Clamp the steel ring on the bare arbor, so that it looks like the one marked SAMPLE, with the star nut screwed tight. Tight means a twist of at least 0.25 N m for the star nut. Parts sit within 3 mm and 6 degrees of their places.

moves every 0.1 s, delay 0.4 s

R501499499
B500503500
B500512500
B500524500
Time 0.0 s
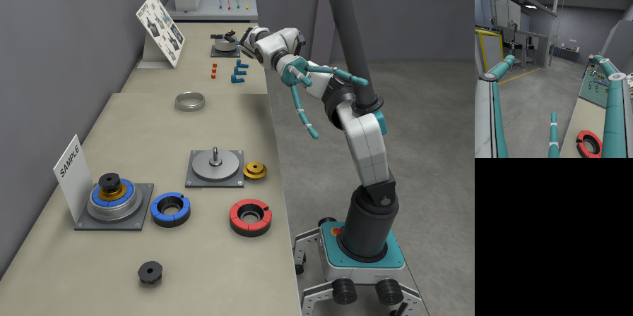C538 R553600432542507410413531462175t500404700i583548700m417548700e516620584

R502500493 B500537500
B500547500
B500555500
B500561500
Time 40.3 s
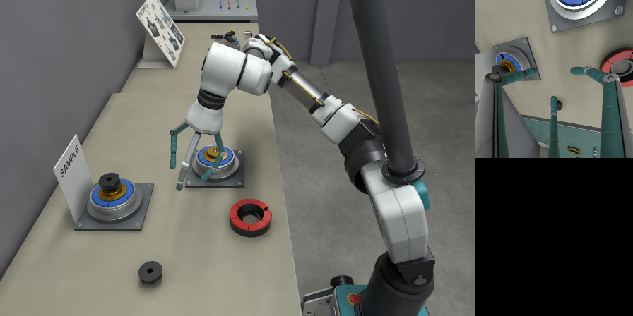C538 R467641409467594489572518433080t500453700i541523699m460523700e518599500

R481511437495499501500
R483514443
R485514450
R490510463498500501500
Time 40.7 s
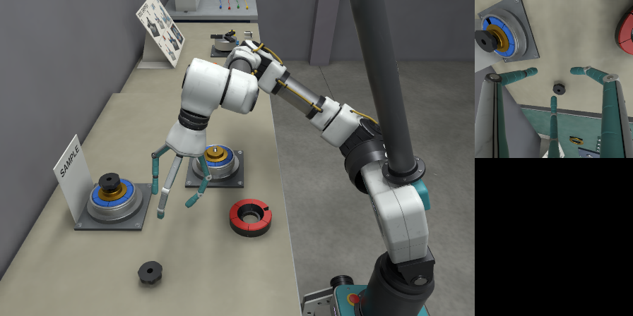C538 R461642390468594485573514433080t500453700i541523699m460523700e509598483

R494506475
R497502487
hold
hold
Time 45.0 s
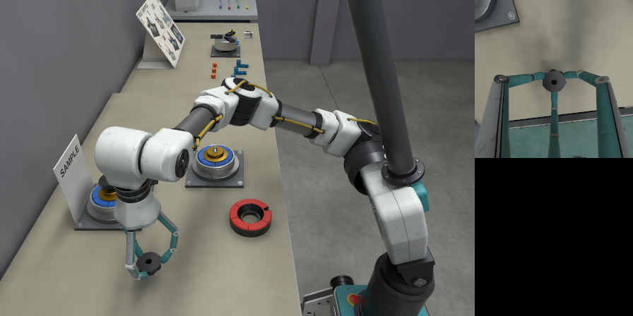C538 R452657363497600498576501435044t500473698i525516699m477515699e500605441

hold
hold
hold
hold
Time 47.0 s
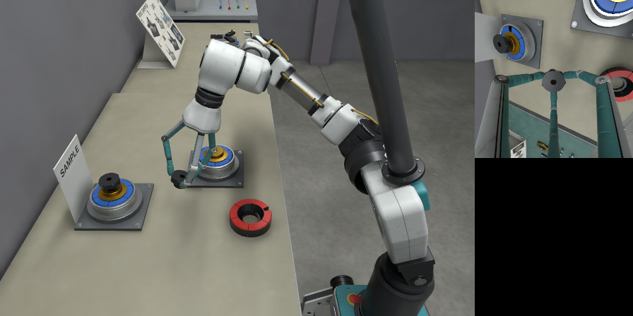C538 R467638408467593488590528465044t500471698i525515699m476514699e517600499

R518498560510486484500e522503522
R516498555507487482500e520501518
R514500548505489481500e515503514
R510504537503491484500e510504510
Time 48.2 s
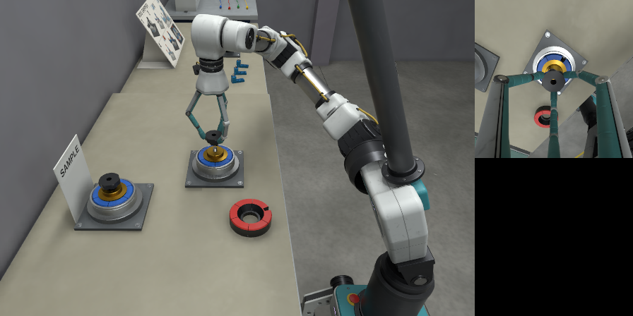C538 R483642457500600500600500507044t500471698i525514699m477514699e536604522

R502503499
R504506499
R503508499
R503507499
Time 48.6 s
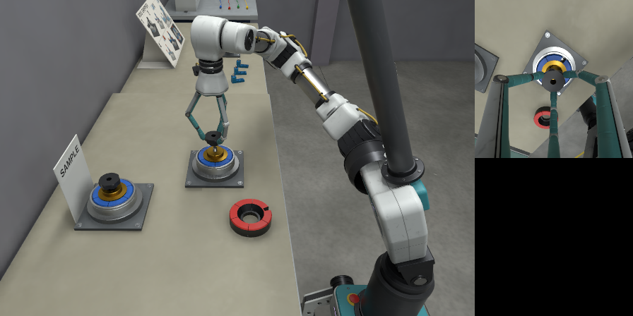C538 R483642457500600500600500507044t500471698i525513699m477513698e536605522

R502506499
R501505499
R501504499
R501503499
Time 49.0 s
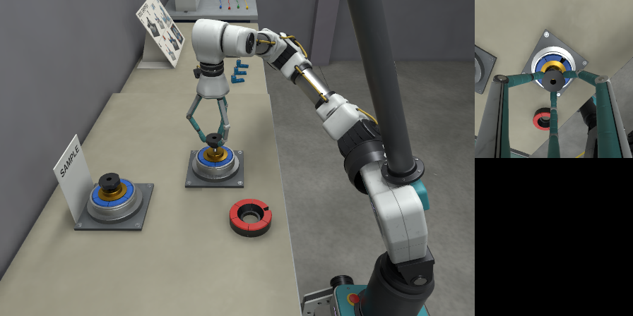C538 R483645457500600500600500507044t500470698i525513699m477513698e536606523

R501502499i468476485m530476486
hold
hold
R501500499500523500500
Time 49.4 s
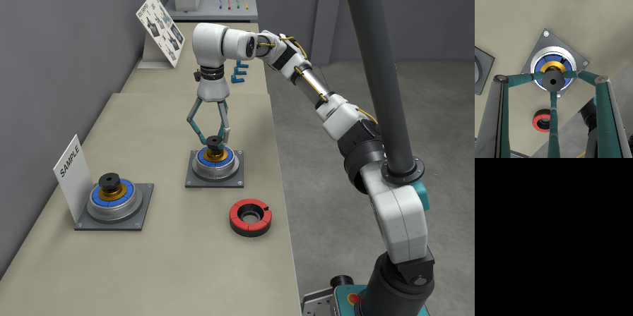C538 R483646457500600500600500507044t500470698i525513699m477513698e536607524

R501500499500546500500e507494502
R501501499500564500500
R501501499500570500500e509488500
R501501499500572500500
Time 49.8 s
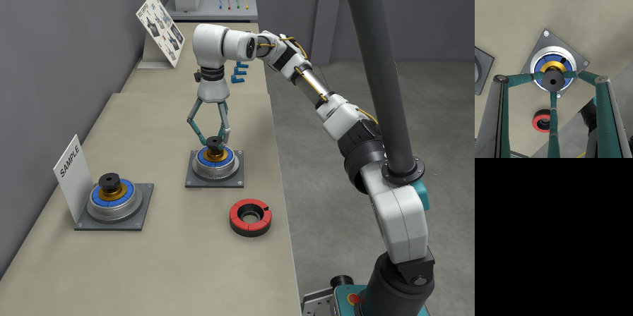C538 R483647457500600500600500507044t500470698i525513698m477513698e536607524

R501501499500573500500i470476486e507488498
R501501499500573500500
R501500499500573500500e508488498
R501500499500572500500
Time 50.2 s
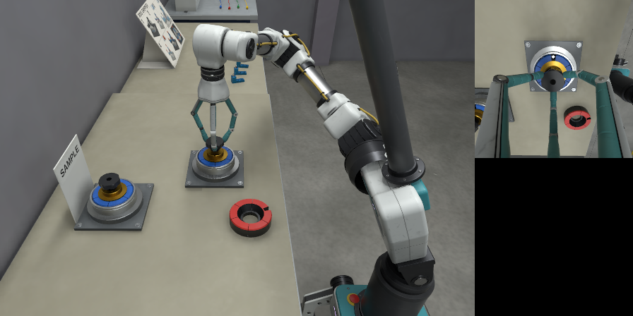C538 R483647456500600500582500442044t500470698i525513698m476512698e538604524

R501500500500572500500e503495499
R501500500500572500500
R501500500499573500500e499504502
R502500500499573500500
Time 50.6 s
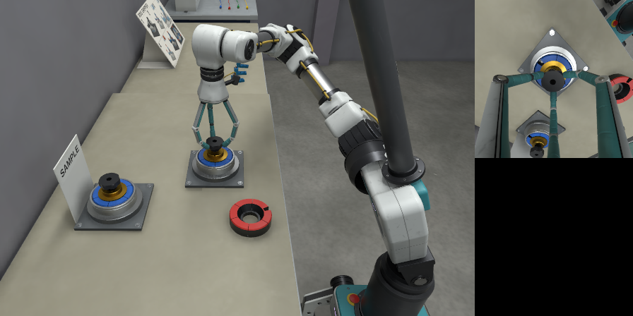C538 R483647456499600500513500401044t500470698i525513698m476512698e541600523

R502500500499573500500e498504501
R502500499500572500500
R502500499500572500500e499501500
R502500499500572500500i470476486m529476486e499504502
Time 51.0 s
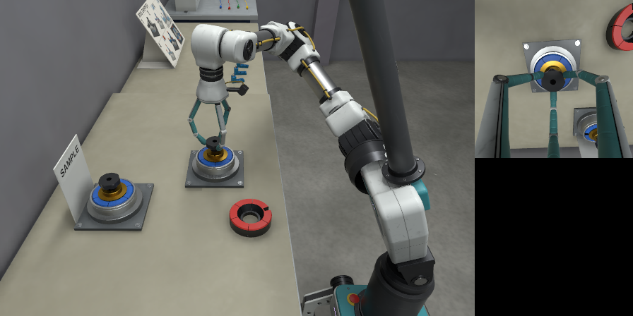C538 R483647456499600500445500417044t500470698i525513698m476513698e542597522

R502500499499573500500
R502500499499573500500e498505502
R503500499500573500500
R503500498500572500500e499504502
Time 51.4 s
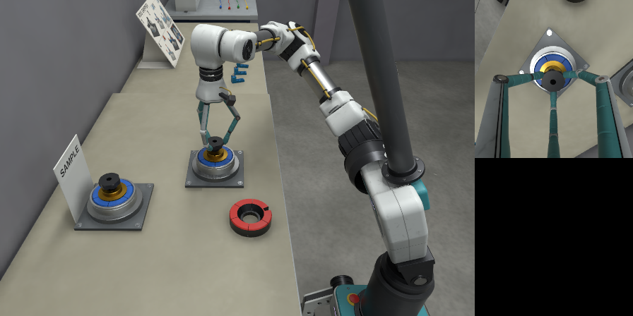C538 R482647457500600500400500494044t500470698i525513698m476513698e542597522

R502500498500572500500
R502500498500572500500
R502500498500569500500
R502500498500550500500
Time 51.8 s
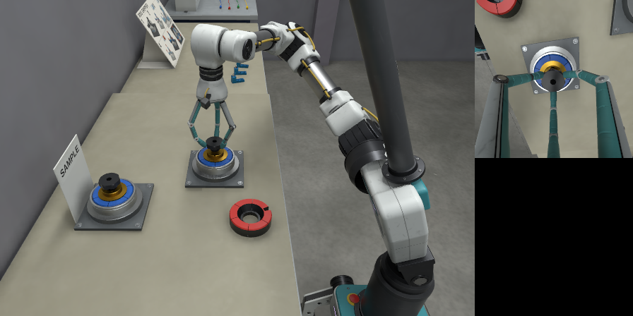C538 R483647457500600500421500561044t500470698i525513698m476513698e542598523

R501500498500528500500
hold
hold
Ri471476486m528475487
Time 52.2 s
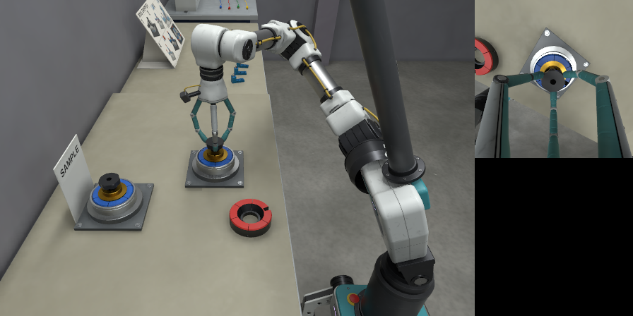C538 R483647457500600500499500600044t500470698i525513698m476513698e543596522

hold
Rt500515497i485487495m515487495
Rt500501500i500500501m501500500
Rt500499500i501500500m499500500
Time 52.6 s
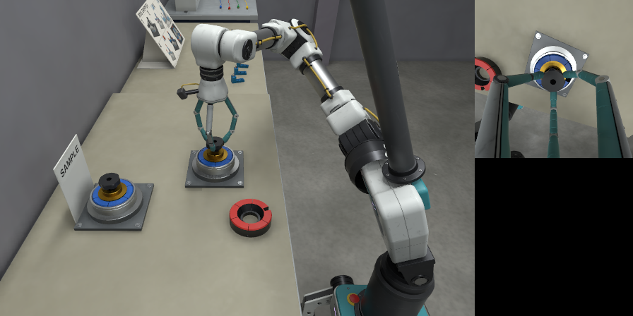C538 R483647457500600500514500599044t500470698i525513698m476513698e544595522

R501500498t500498500i501500500m499500500
R501500498500488500500t500498500i501500500m499500500
R501499498500466500500t500498500i502500500m498500500
R501498498500446501500t500498500i503501500m497501500
R501499499500434500500t500499500e491516504
R501498500500430500500t500499500i502502500m497503500
R501498499500429500500t500498500m497503500
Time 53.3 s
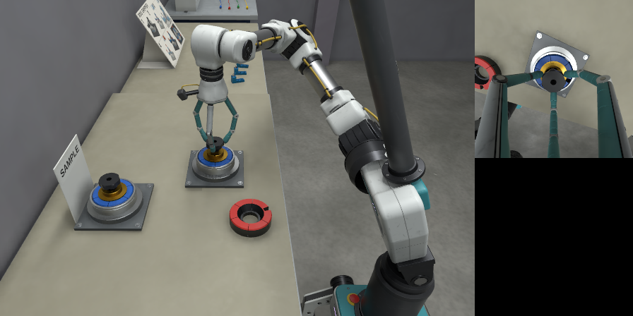C538 R483648457500600500512500599049t500468699i527515699m474514699e544595522

R501499499500429500500e491516503
R501499499500428500500t500499501i501501501
R502499499501428500500e492514502
R501499499500428500500i500501500
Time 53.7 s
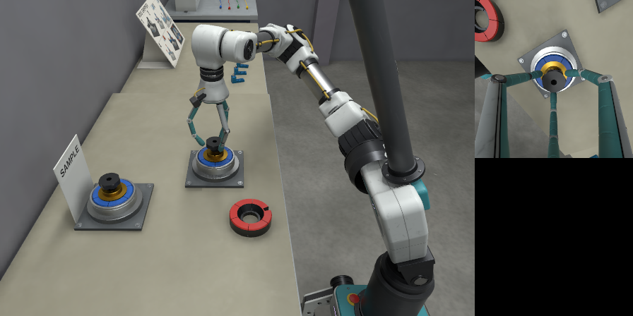C538 R483648457500600500448500585055t500466699i530516699m471516699e541600523

R501499499500429500500m500500501
R501498499500429500500e491515501
R501498499501429500500e496506500
R501498498501428500500e498503500
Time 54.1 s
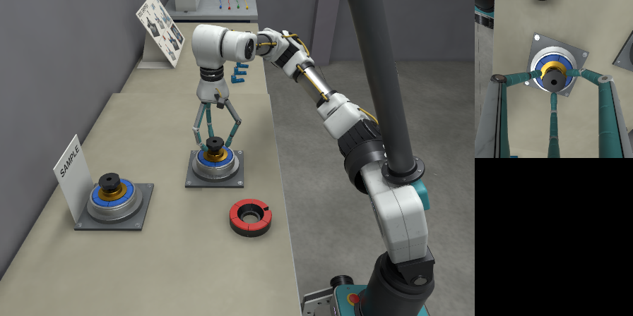C538 R483647457500600500401500510059t500464700i532518700m469518699e538604524

R501498498501428500500e498503500
R501499498500428500500e500502501
R501499499500428500500e498505501
R501499499500429500500e500500500
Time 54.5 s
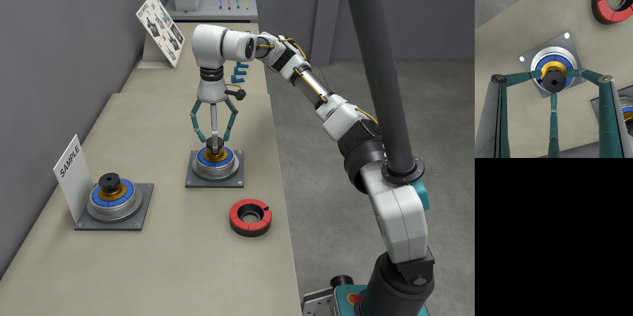C538 R483647457500600500418500443059t500464700i531518699m469518700e536608524

R501499499500429500500e501501501
R501499499500429500500
R502498499500428500500e500502501
R501499499500428500500e498505501
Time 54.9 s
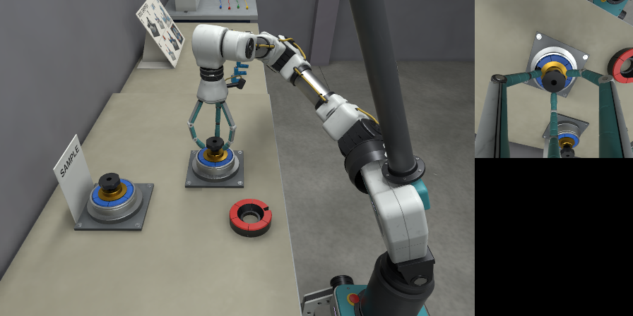C538 R483647457500600500496500400059t500464700i531518699m469518700e536608524

R501498498500428501500e502499501
R501499498500428501500e500500500
R501499499501428501500
R502499499501428500500e501501501
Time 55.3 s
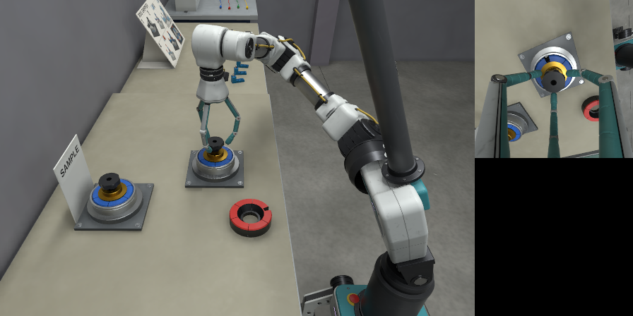C538 R483647457500600500570499429059t500464700i531518699m469518700e535608524

R501498499500429500500
R501498498500429500500e497507501
R501498499500441500500
R501499499500462500500
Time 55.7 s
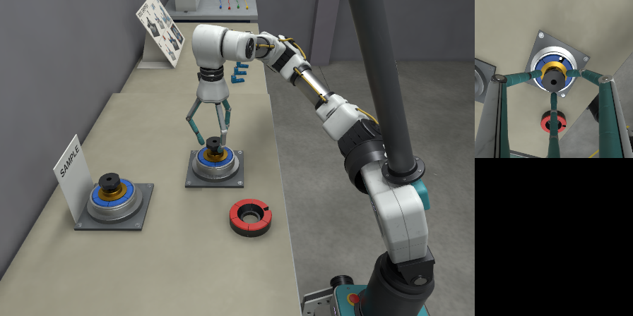C538 R483647457500600500600500503059t500464700i531518699m469518700e536608524

hold
hold
hold
hold
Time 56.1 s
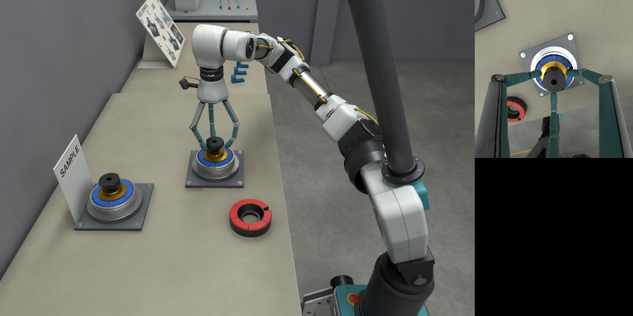C538 R483647457500600500571500570059t500464700i531518699m469518700e535609524

Rt500503500i498499500m503498500
Rt500509500i493496500m508496500
Rt500502500i499499500m502499500
R501499499500504500500t500508498i490494498m510494497
R501499499500523500500t500519494i477487493m523487492e505497502
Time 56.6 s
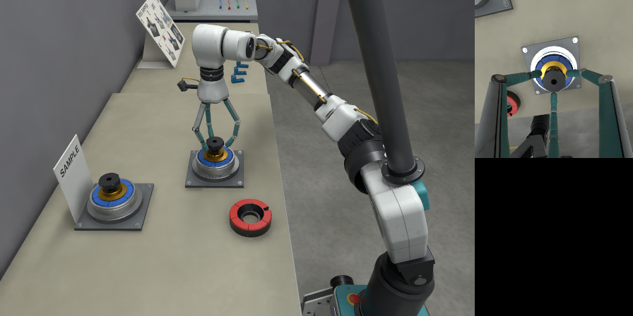C538 R483647457500600500565500576059t500464700i531518699m469518700e534610524

R501499499500544500500t500530490i464479486m535480485
R501499499500561500500t500529490i463480485m535479485
R502498499500568500500t500528491e508490501
R502498499500571500500i463482485
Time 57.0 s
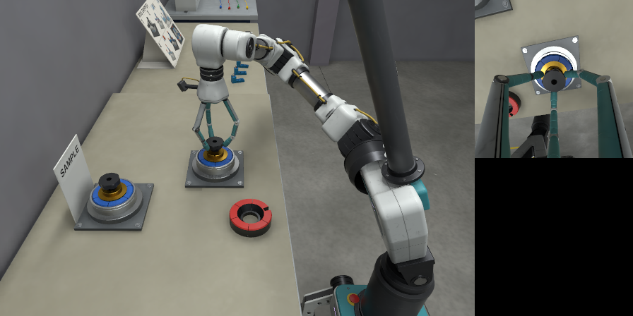C538 R483647457500600500566500575047t500470699i527515699m476514699e534610524

R502498499500571500500m533478485e510488501
R502498499500572500500i463483485
R502498499500572500500e509487499
R502498499500572500500
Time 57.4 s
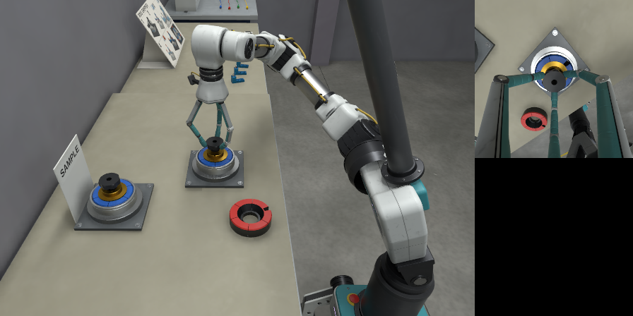C538 R483647456500600500598500518044t500472698i526513699m477515698e536607524

R502498498500571500500e509486498
R502498498501571500500
R502498498500571500500
R502498498500572500500e502498500
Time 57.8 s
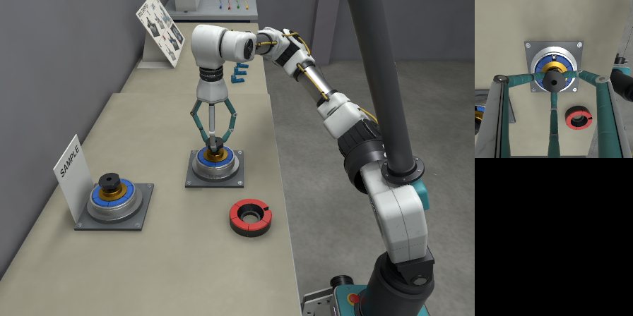C538 R483648457500600500581500441044t500472698i525514698m476514698e539603524

R502498498500572500500
R502498498500572500500e499503501
R502498498500571500500
R501498498500571500500i464483486m535478485e497503500
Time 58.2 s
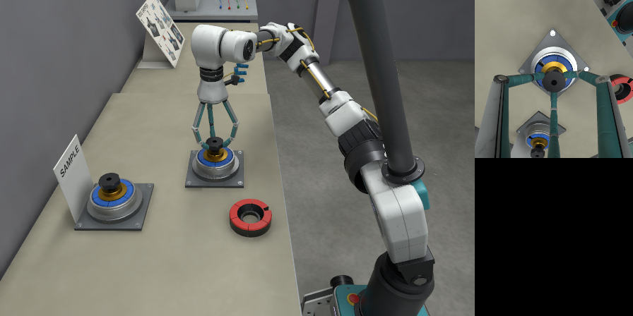C538 R483648457500600500513500401044t500472698i525514698m476514698e542598523

R501498498500571500500
R501498498500572500500e499501500
R501498498500572500500e499504502
R501498499500572500500
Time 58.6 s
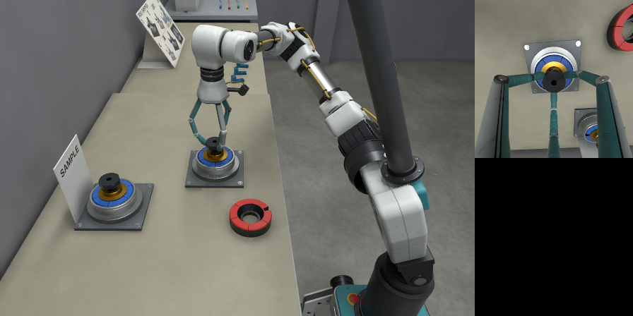C538 R483648457500600500444500417044t500472698i525514698m476514698e543598523

R501498499500571500500e498505502
R501498499500571500500
R501498499500571500500e499504502
R501498499500572500500
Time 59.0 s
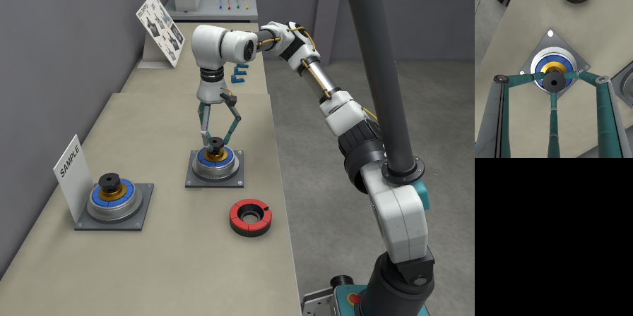C538 R483648457500600500400500494044t500472698i525515698m475514698e542597523

R501498499500572501500
R501498499500572501500
R502498499500568501500
R502498499500549500500
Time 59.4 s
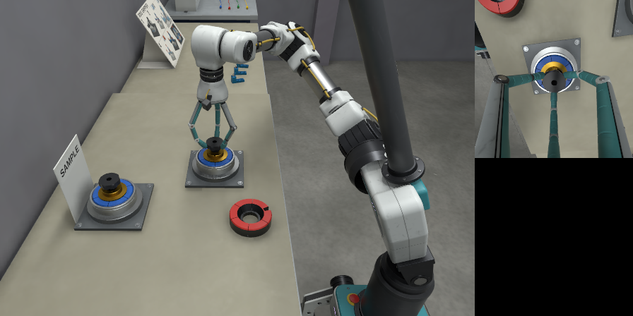C538 R483648456500600500427500568044t500472698i525515698m476514698e542597522

R502498499500527500500t500526492i463483486m536478485
hold
hold
hold
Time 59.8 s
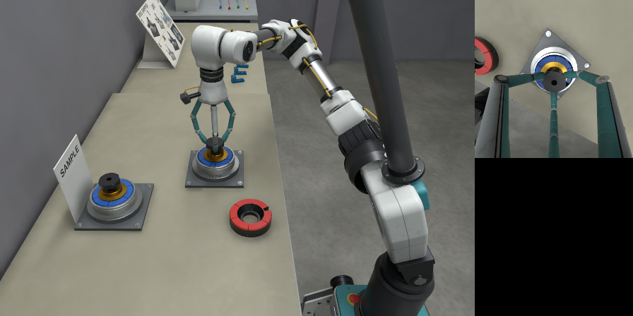C538 R483648456500600500497500600044t500472698i525515698m476514698e544595522

hold
Rt500513496i480492494m518488494
Rt500499500i500500501m500500501
Ri501500500m499500500
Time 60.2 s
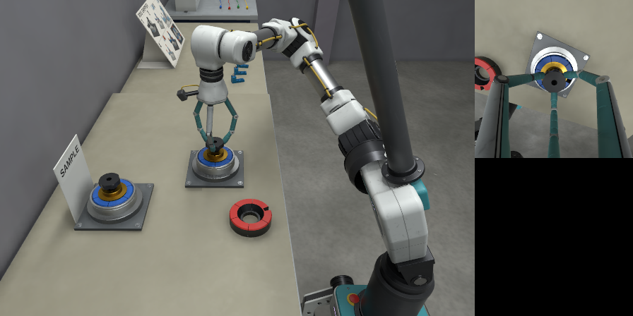C538 R483648456500600500513500599044t500472698i525514698m476514698e544594522

R502498499500496500500t500499500i501501500m499501500
R501499499500477500500t500499500i501501500m499501500
R501499499500455500500t500498500i501501500m498501500e494512504
R501499500500439500500t500497500i502501500m497502500
R501498499500432500500m496502500
R501498499500430500500e491516504
R501499499500429500500t500499501i501501500
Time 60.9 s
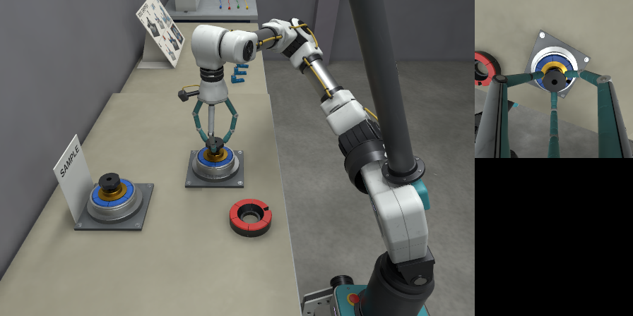C538 R483648456500600500500500600050t500469698i528516699m474516699e544595522

R501499499500428500500t500498501i501501500m499500500
R501499499500428500500e491514502
R501499499500428500500i501501500
R501498499501429500500
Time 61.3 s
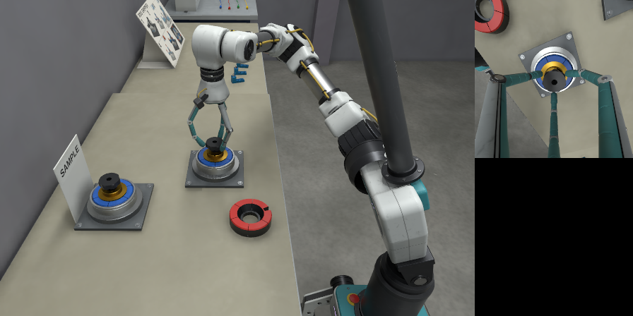C538 R483648457500600500438500579056t500466698i530517699m470518699e541599523

R501499499501429500500
R500499499501429500500t500499500e490514500
R501499499500429500500
R501498499500429500500e498505501
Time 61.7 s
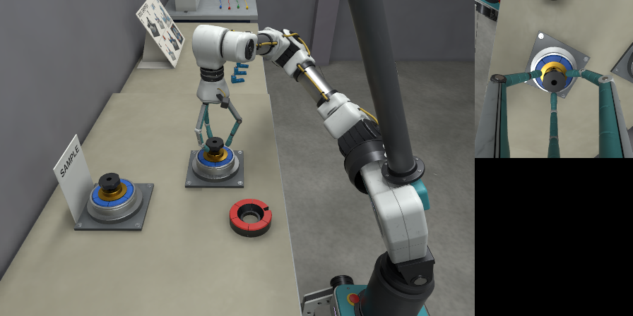C538 R483648457500600500400500498058t500464699i531518699m469518699e539603524

R501499499500429500500e498505501
R501498499500428500500e500500500
R502499498501428500500e500500500
R501499499501428500500
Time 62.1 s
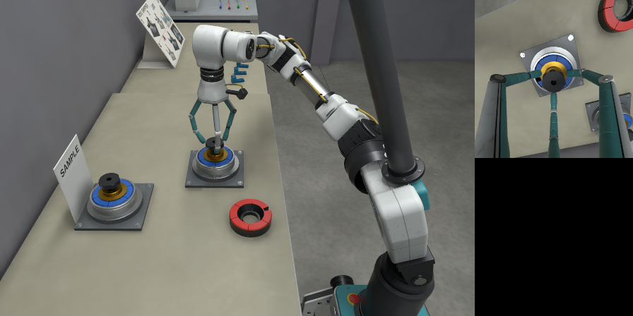C538 R483648457500600500433500426059t500464699i531518699m469518699e536608524

R501498499501429500500e500500500
R501499499500429500500
R501499499500429500500e503500502
R502499498500429500500e501501501
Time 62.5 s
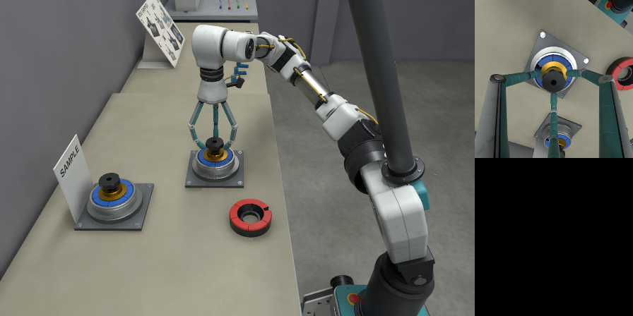C538 R483648457500600500498500400059t500464699i531518699m469518699e536608524

R501498499500429500500
R501498499500428500500e500502501
R501499499500428500500e500502501
R501499499500429501500
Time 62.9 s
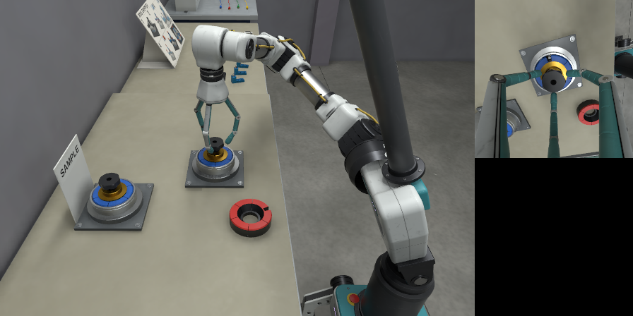C538 R483648457500600500578500437059t500464699i531518699m469518699e535608524

R501498499500429501500
R500499499500432500500e492513501
R501499499500451500500
R502498499500473500500
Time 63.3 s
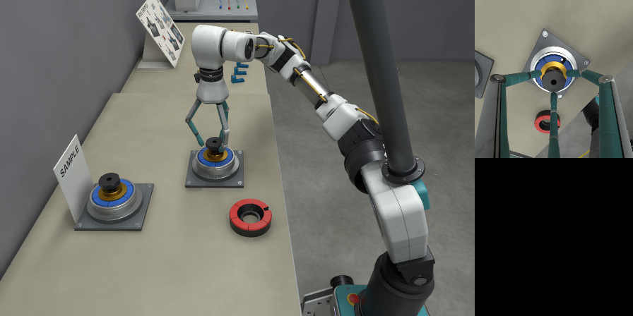C538 R483648457500600500599500514059t500464699i531518699m469518699e535608524

hold
hold
hold
hold
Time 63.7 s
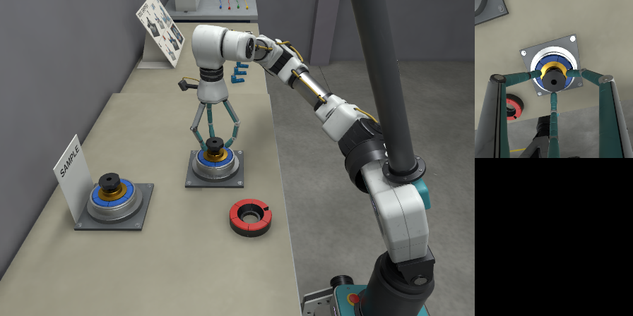C538 R483647457500600500568500574059t500464699i531518699m469518699e534611524

Rt500505500i496497500m504498500
Rt500511500i491494500m509495500
Rt500502500i500499500m501500500
R501499499500504500500t500507498i491495498m509495498
R501499499500523500500t500518495i477487493m522487493
R501499499500544500500t500529491i464480486m535480486
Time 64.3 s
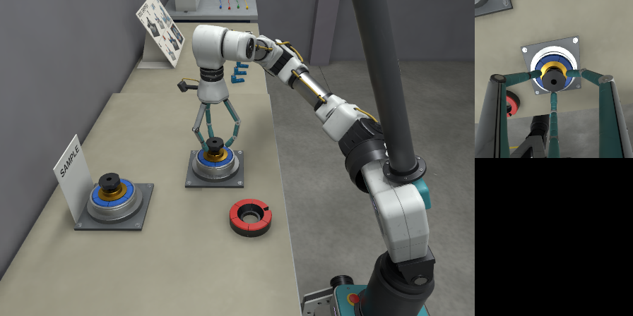C538 R483648457500600500564500577059t500464699i531518699m469518699e534611524

R501498499501561500500t500529490i464480485m535480485e506491500
R501498499501568500500t500528491
R501498499500571500500e510487501
R502498499500571501500i465478486
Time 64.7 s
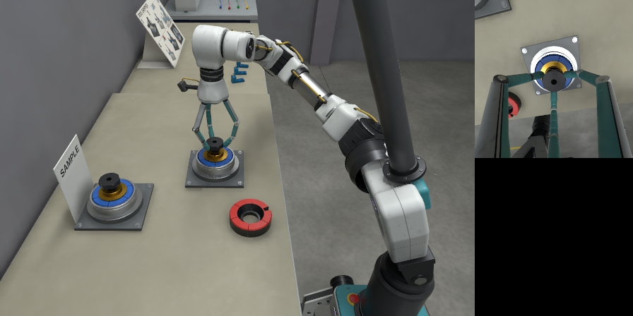C538 R483648457500600500566500575046t500470699i526515699m475515699e534611524

R502498500500571501500i464478485
R502498499500571500500e508489500
R502498500500572500500
R502498499500572500500e509487499
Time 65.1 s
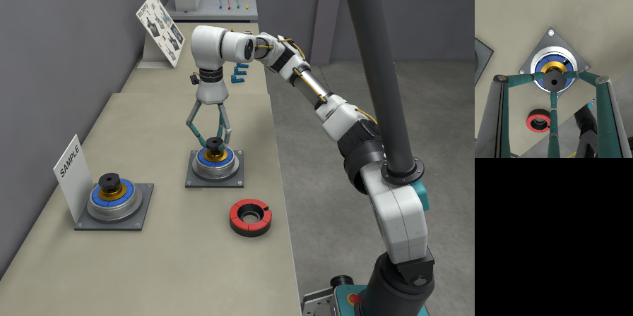C538 R483648456500600500600500509043t500472698i525515699m476514698e536608524

R502498499500572500500
R503498499500571500500t500527492i465478485m536482486e509487498
R503498499500571500500
R503498498500571500500e503495499
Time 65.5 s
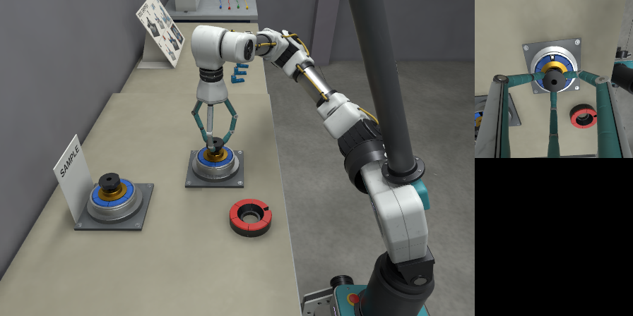C538 R483648457500600500575500433043t500472698i525515699m476513698e539603524

R503498498500571500500
R503498498500571500500e499501500
R502498498500571500500
R502498497500571500500e499501500
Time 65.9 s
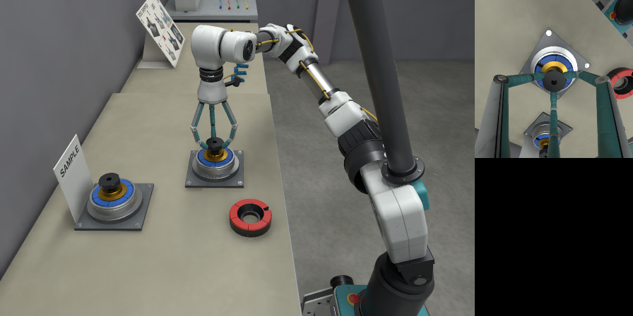C538 R483648457500600500503500400043t500472698i525515699m476514698e542599523

R502498497500572500500e497503500
R502498497500572500500
R502498497500571500500e497505501
R501498497500571500500
